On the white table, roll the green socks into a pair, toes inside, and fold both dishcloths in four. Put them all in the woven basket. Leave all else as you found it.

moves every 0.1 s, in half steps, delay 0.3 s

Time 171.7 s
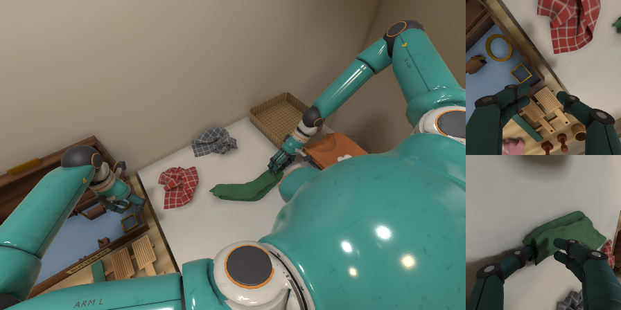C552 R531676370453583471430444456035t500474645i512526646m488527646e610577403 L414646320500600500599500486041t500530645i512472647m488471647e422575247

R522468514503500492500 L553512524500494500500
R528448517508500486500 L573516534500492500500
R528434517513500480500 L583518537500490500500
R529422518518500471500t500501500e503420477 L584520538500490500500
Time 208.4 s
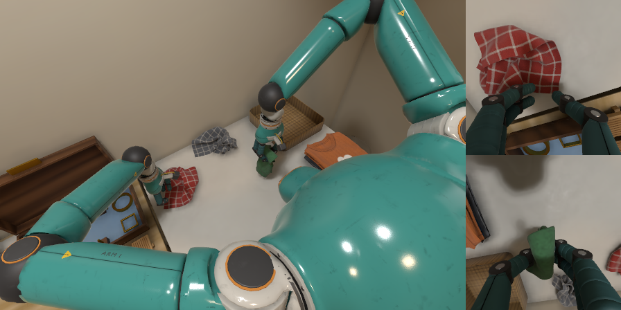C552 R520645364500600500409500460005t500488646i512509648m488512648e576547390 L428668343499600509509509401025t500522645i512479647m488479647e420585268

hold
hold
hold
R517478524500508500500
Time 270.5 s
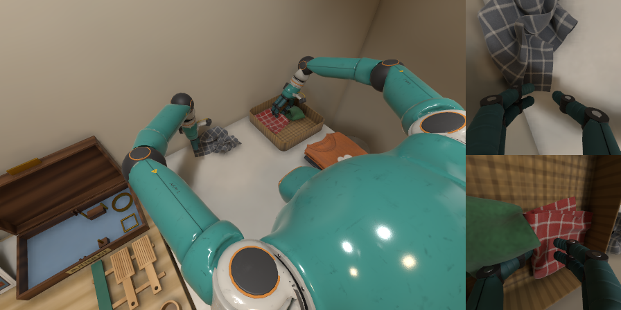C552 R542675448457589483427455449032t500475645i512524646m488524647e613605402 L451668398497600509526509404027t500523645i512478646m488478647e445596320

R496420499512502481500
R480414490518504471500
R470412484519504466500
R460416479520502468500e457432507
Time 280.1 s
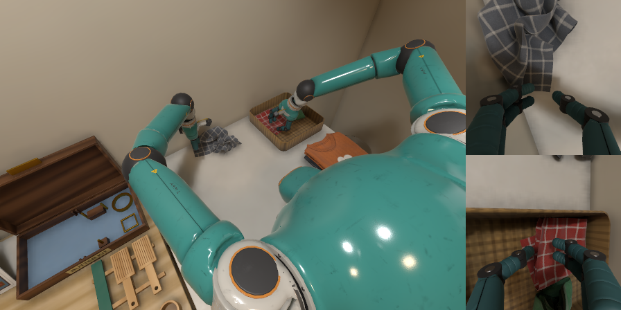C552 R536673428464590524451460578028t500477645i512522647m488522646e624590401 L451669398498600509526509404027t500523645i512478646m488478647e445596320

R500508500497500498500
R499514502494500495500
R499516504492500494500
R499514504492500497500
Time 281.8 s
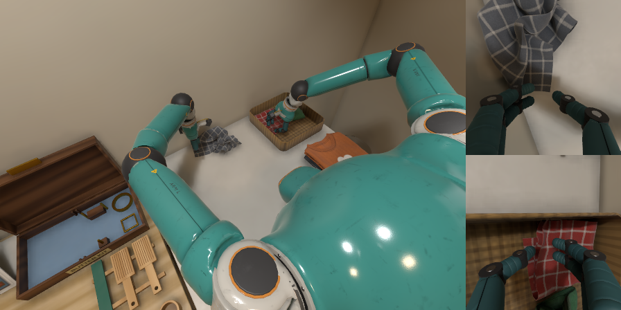C552 R533676427468593519450466580025t500479645i512522647m488522646e618593403 L451669398497600509526509404027t500523645i512478646m488478647e445596320

R482504494
R485504496t500494501
Rt500494501
R497506498t500494501
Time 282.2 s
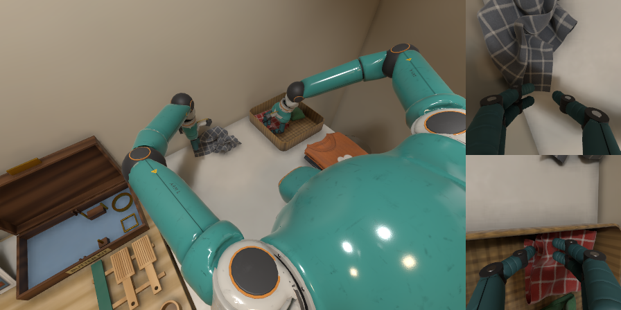C552 R529676426467593519450466580026t500479646i512522647m488522646e615594403 L451669398497600509526509404027t500523645i512478646m488478647e445596320

hold
hold
R500506500497500498500
R499506502494502495500
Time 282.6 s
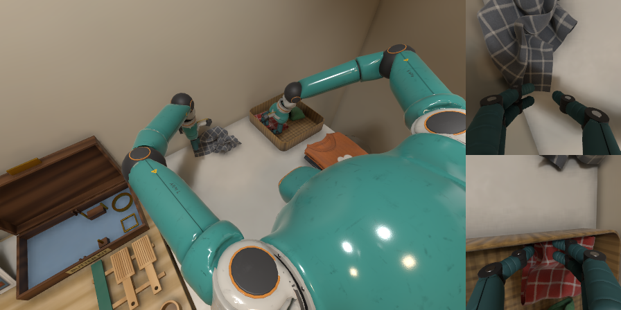C552 R527676425467593519450466580027t500477645i512522647m488522646e614594403 L451668398497600509526509404027t500523645i512478646m488478647e445596320

R499508502492502494500e483496502
R500508500492500494500t500494502
R500508500492500491500
R500508500490500490500
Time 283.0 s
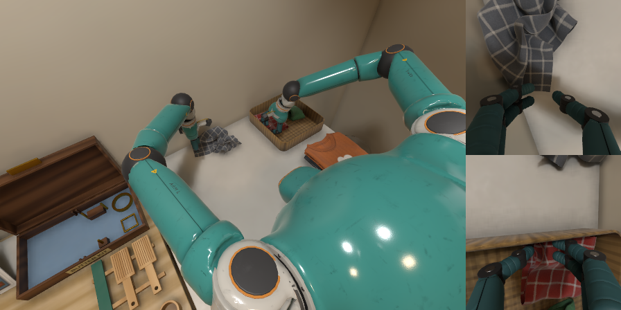C552 R527676426470594516450470581028t500477645i512522647m488522646e612593404 L451668398497600509526509404027t500523645i512478646m488478647e445596320

R500508500491500493500
R500508500491500493500t500495501
R503508500492500491500
R502508501492500491500
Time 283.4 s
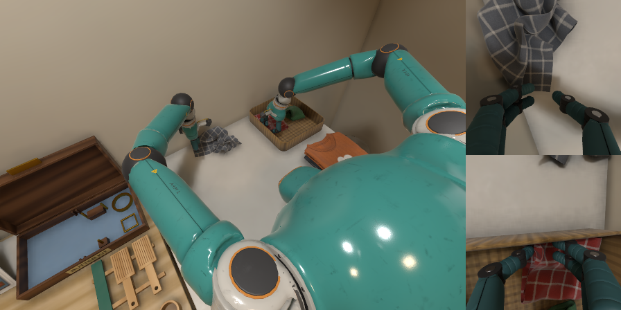C552 R527677426476597509448479583028t500477646i512522647m488522646e609593404 L451669398498600509526509404027t500523645i512478646m488478647e445596320

R500508500492502494500
R501506498494502495500
R501506498t500496501
hold
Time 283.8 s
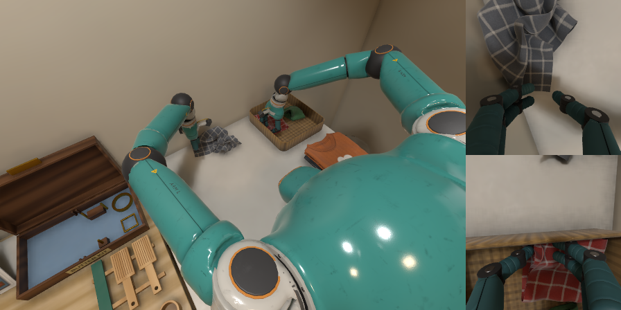C552 R527677426481598503448487584028t500476646i512522647m488522646e605594404 L451668398497600509526509404027t500523645i512478646m488478647e445596320

Rt500497501
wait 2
R504504501t500498501
R508504503
R511504506
R512502507t500499501
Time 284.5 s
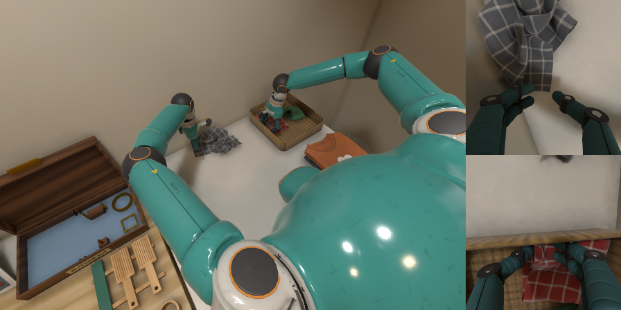C552 R527677426482598502448489584029t500476646i512522647m488522646e604594404 L451668398497600509526509404027t500523645i512478646m488478647e445596320

R512492507
R509478505
R510460503499498502500t500502499
R519448502498498503500
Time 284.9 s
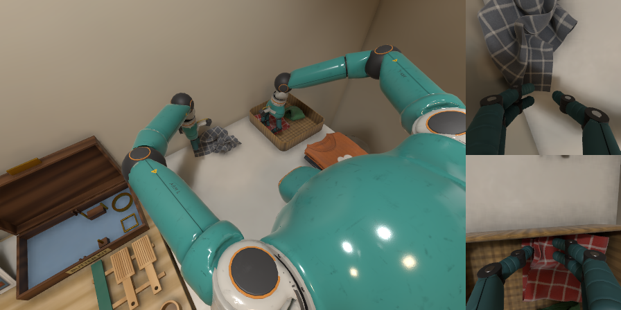C552 R529677427483598502448489585030t500475647i512522647m488522646e606594404 L451669398497600509526509404027t500523645i512478646m488478647e445596320

R522448502498500503500
R517458501498500503500e522472497
R510478500t500501500
hold
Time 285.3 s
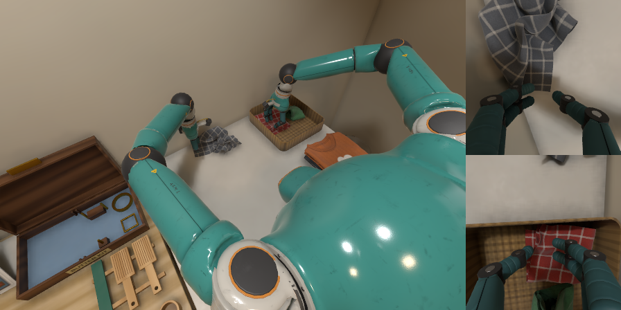C552 R533666428481598501447489584028t500476646i512522647m488522646e612589404 L451668398497600509526509404027t500523645i512478646m488478647e445596320

R500500500
hold
R500496497496500502500 L500504500
R504470485485500509500 L499526502
R507442472474498520500 L499546504
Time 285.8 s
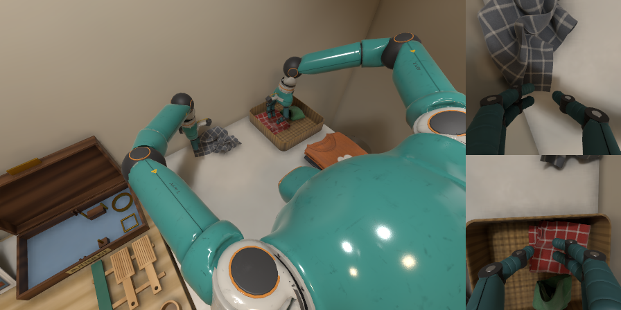C552 R534663427480598500447489584027t500477646i512522647m488522646e614586404 L451668398497600509526509404027t500523645i512478646m488478647e445596320

R498434458465498531500 L498546506
R485444445460498538500 L497534508
R466460433463498544500 L497522513
R454474423466500550500 L495514516
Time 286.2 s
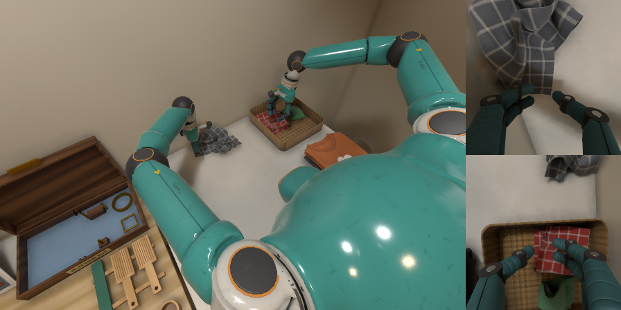C552 R534655423469594486447495585027t500477646i512522647m488522646e621585402 L450675399498600509526509404027t500523645i512478646m488478647e447600321

R446484420466500553500e529550489 L496510512
R445490421466500553500e517562491 L498510506
R447494428471500546500 L499512502
R454496439477500536500 Lt500501501
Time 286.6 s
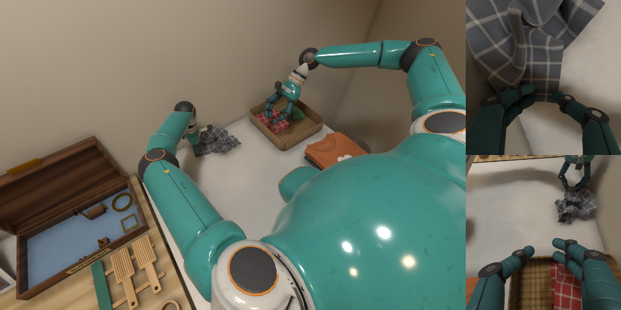C552 R526646406441571463447500585027t500477646i512522647m488522646e629593400 L449679402498600509526509404027t500522645i512478646m488478647e452603324

R472496465487502520500 L500510500
Lt500502502
R497500500499500502500
hold
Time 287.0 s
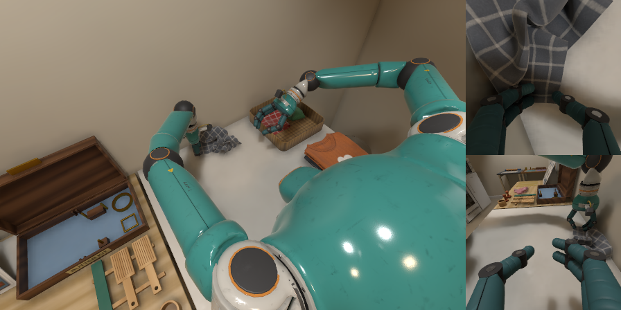C552 R515643391423542452447500585027t500477646i512522647m488522646e630605398 L449679402498600508526509404026t500522644i512478646m488478647e452603324

Lt500498501i500504500m500504500
Lt500496500m500505500
Li500504500m500505500
Lt500496500i500505500m500505500
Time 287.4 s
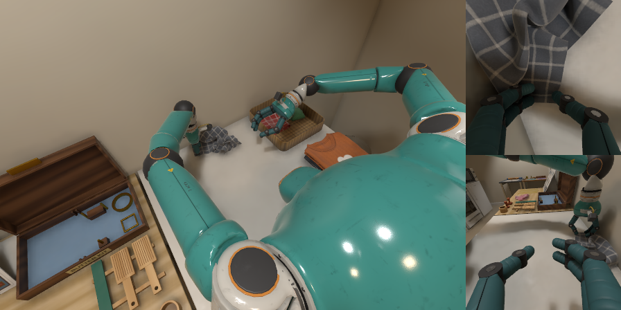C552 R514643391422541452447500585027t500477646i512522647m488522646e630606398 L449679402498600508526509404026t500522645i512478646m488478647e452603325

Lt500497501m500505500
R500500500 Li500504500m500505500
Lt500498501i500505500m500505500
Lt500498501m500505500
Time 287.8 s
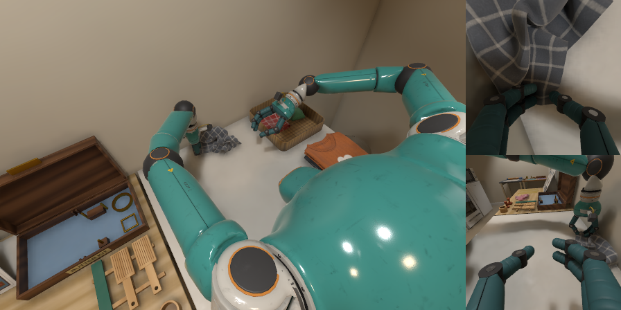C552 R514643391422541452447500585027t500477646i512522647m488522646e630606398 L449679402498600508526509404015t500516644i512483646m488484647e452603324

Lt500498501i500505500m500505500
Lt500498501i500505500m500505500
Lt500498501i500505500m500505500
Lt500498501i500505500m500505500
